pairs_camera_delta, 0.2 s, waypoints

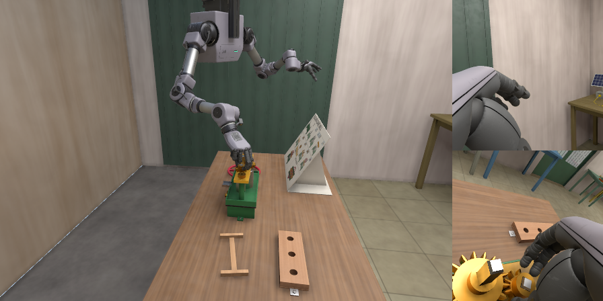R 63 58 1070, 2 94 34, 58 27 -77, 35, tips 14 21 124, 23 73 125, 5 69 123, -12 42 60, -27 39 54. L 605 -507 1800, 76 58 28, -37 75 -55, 96, tips 15 12 123, 26 -105 124, 5 -106 125, -16 -106 122, -40 -102 103. Base. Camera 1429, 0 -93 -36

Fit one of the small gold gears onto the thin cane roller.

R: position x=-1 y=-10 z=-3 rotation rx=+0.2 ry=+0.0 rz=+0.1 grip=+3 thumb thumb_x=+1 thumb_y=+1 thumb_z=+1 index index_x=+1 index_y=+2 index_z=+1 middle middle_x=+0 middle_y=+7 middle_z=+2 ring ring_x=+0 ring_y=-2 ring_z=+7 little little_x=+0 little_y=-1 little_z=+6 | L: position x=+0 y=+0 z=+0 | base forward=+0 left=+0 turn_left=+0.0
